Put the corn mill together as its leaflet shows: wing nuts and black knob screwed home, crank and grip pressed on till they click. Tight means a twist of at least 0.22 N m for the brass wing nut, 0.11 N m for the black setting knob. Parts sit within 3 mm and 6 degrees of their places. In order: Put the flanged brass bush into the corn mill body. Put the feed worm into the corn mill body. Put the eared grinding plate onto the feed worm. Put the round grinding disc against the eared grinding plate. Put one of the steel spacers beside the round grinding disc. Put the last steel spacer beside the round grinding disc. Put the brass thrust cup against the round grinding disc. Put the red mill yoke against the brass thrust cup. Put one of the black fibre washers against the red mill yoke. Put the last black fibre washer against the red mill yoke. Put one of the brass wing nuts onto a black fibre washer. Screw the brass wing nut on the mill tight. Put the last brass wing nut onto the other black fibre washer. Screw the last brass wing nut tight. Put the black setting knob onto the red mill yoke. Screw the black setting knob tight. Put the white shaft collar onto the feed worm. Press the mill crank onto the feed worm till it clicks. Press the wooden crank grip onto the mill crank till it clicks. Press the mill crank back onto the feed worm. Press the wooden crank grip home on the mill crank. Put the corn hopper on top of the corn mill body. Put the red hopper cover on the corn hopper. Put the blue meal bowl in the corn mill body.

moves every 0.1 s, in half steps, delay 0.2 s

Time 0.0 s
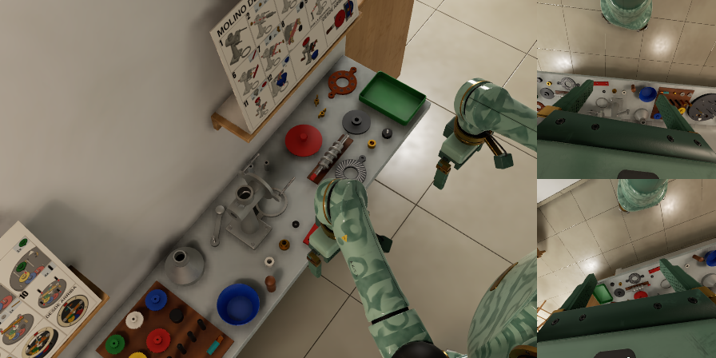C562 R576786407500600500429500429110e640745377 L514791364500600500429500429110e539742297

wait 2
L496500503502502501500
L489500504505502503500
L481500507508504506500e493502492
L477500511512506508500e494502490
L468498516514510511500e486502487
L459494520519512516500e482502482
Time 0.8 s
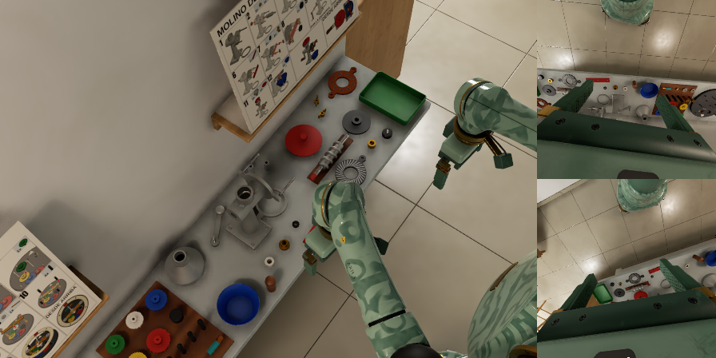C562 R576786407500600500429500429110e640745377 L511791366497600504428500431110e538742296

L451490523522514519500e481504480
L443486526524518525500e478504476
L437480530525524530500e475502474
L431470533527528535500e471500468
L425460535528532543500e470500466
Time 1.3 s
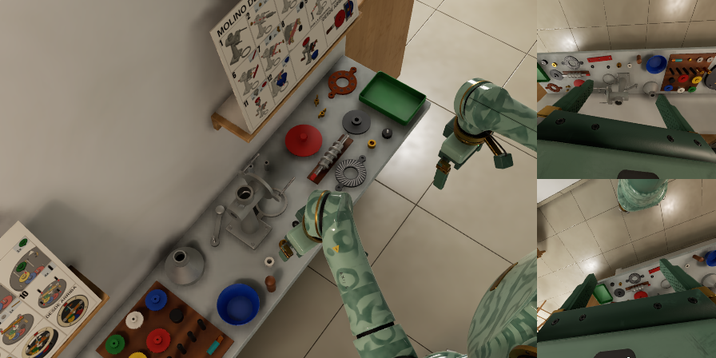C562 R576786407500600500429500429110e640745377 L496788373479594526417497444110e532743291

L425448537530536548500e469500463
L427434536529540556500e468498460
L433422534528542562500e466496459
L442410532527544568500e465494457
L457398530525548577500e465492457
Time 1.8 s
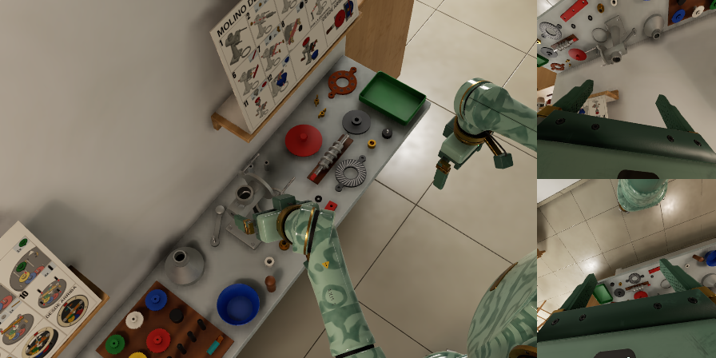C562 R576786407500600500429500429110e640745377 L476773382455568558411466471110e523742282

L474390525523550582500e466488455
L493384519522550588500e466486455
L512380512520550592500e464484456
L529372505521550599500
L544364497523548604500
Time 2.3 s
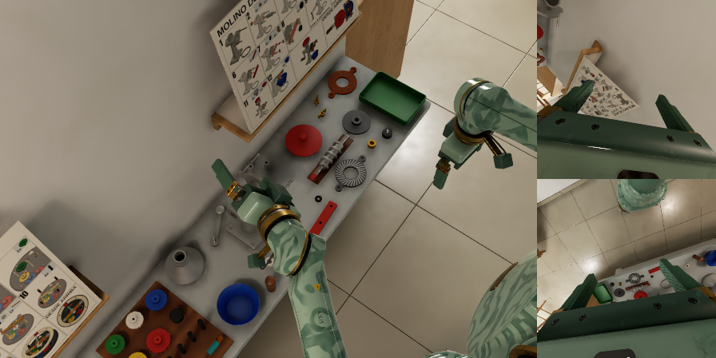C562 R576786407500600500429500429110e640745377 L471744389457517589452412494110e514738270

L561362485521550612500
L578376476518552615500
L589404463514554613500
L593438449509554611500e443434461
L588474438503554604500e450436460
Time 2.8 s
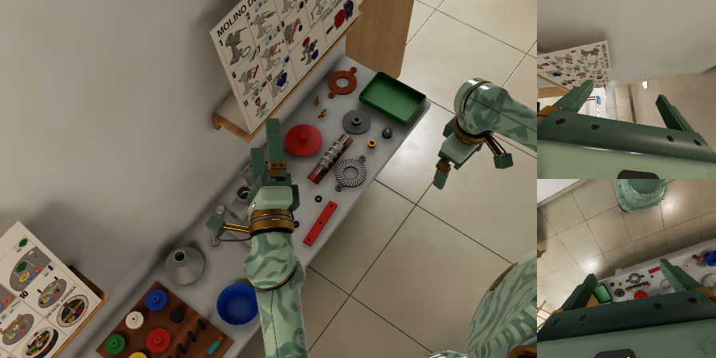C562 R576786407500600500429500429110e640745377 L486714385500482598537408483110e501729262

L577504428496552596500e456436463
L557526423491550587500e464438465
L538540421489546579500e470438466
L521546419484542570500e475442468
L508548419481536562500e482448469
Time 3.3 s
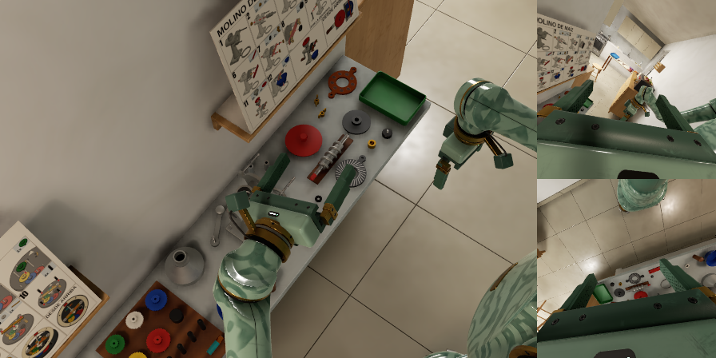C562 R576786407500600500429500429110e640745377 L505712368552510585582465454110e489712251

L498542426482530551500e488456474
L490536433482526542500e491462478
L488530443484522534500
L487524454487516527500
L490516466489512519500
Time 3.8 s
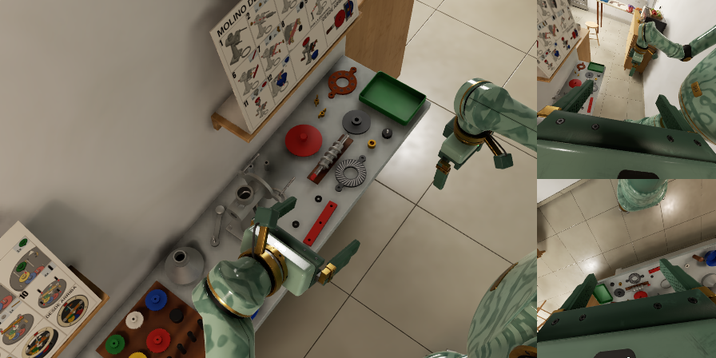C562 R576786407500600500429500429110e640745377 L505724347558552562574496433110e484698241

L493508477492508512500
L496504489
L499502497499500502500
hold
hold
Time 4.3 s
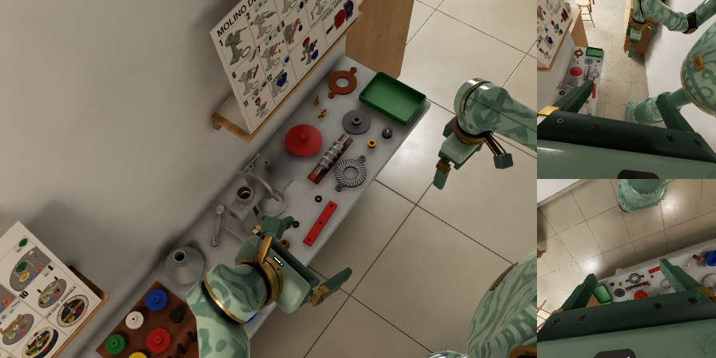C562 R576786407500600500429500429110e640745377 L503727341556561556570500429110e484695240

hold
R499498502
R496496505504498502500
R490496511506496505500
R485494517509496509500
R482492524511494510500
R474488532516490512500
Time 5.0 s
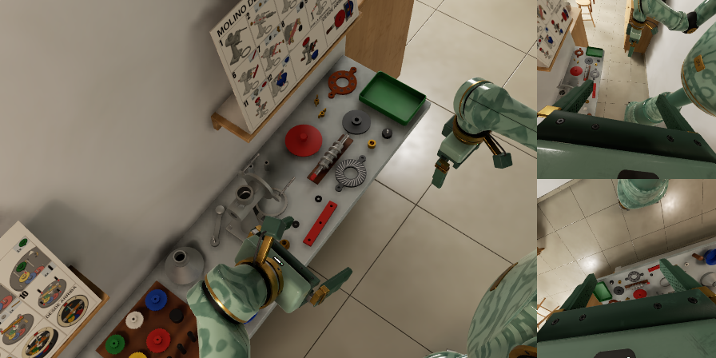C562 R574785408498600502430500428110e640745378 L503727341556561556571500429110e484695240

R468482540520488514500
R461476548525486517500
R456472554530482521500
R452464559536476522500e512488526
R447452563542472523500e509488527
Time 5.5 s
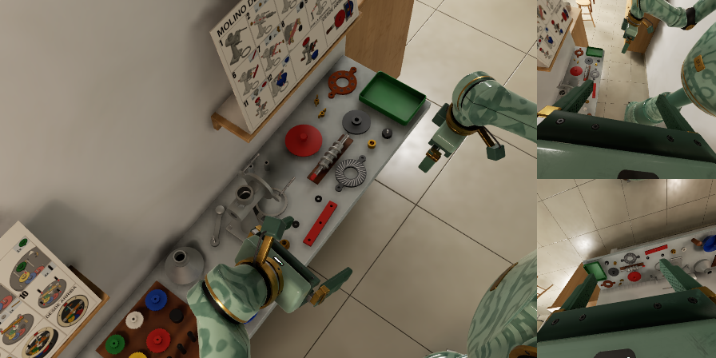C562 R566781417486598517437504423110e641743383 L503727341556561556571500429110e484695240

R441438567549468523500e512484530
R437426567556462522500e513480533
R435414562561458521500e515478534
R435400553567454521500e516478536
R435386542575450519500e518476537
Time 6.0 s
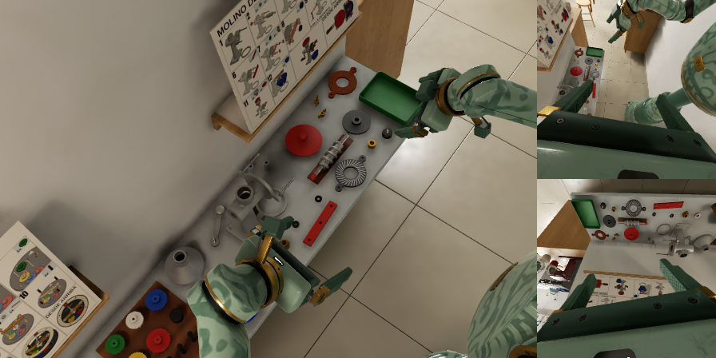C562 R551768434458579545457527414110e643739391 L503727341556561556571500429110e484695240

R438376528583448516500e518472537
R440366509589446514500e519468538
R449366486592446511500e520466536
R458368467596446508500e522466537
R469376449599446507500e523464535
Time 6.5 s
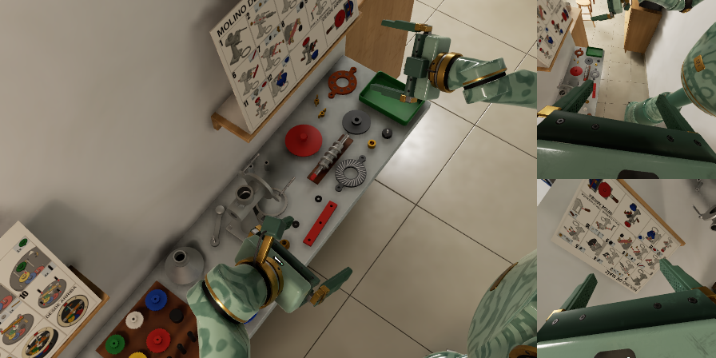C562 R532734443421526556488582445110e648729404 L503727341556561556571500429110e484695240

R481390433599446506500e524462534
R493410417601446502500e523458531
R505434407600446499500
R516458406598448499500
R527486411593450496500
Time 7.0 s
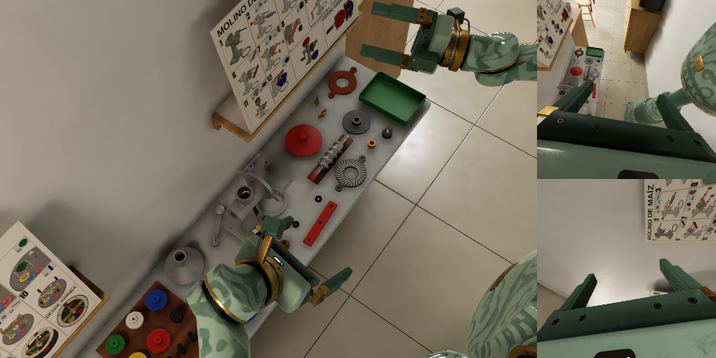C562 R527706427402487513491596528110e654718413 L503727342556561556571500429110e484695240

R537508418588450492500
R546526427583450489500
R555542442578452486500e521462517
R558550457570456485500e519468511
R562554472563458484500e519466511 L501498498
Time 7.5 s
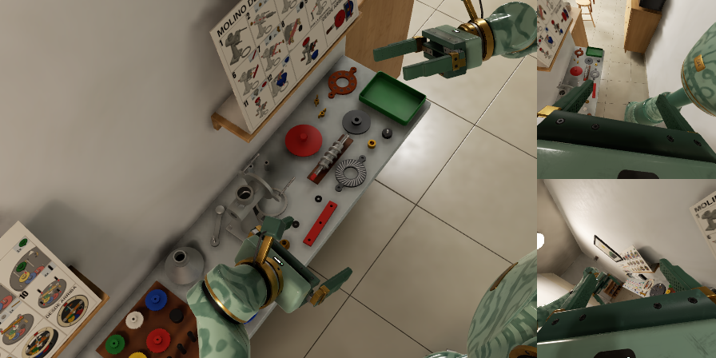C562 R536706405408503462468548581110e660708419 L503727341556561556571500429110e484695240

R563552484555462482500e517468510
R563550495549466481500e515470510
R560544500540470482500e514472507
R555538506533474483500e513476506
R549532508527478484500e512480503
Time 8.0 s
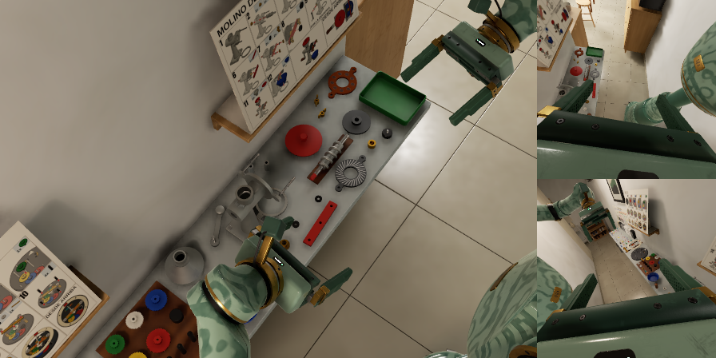C562 R553720401428541444443510581110e665700421 L503727341556561556571500429110e484695239

R542524509522482486500e508488502
R532516507516488490500e505486503
R522512504512492493500e505490503
R513506502506494496500
R505502503
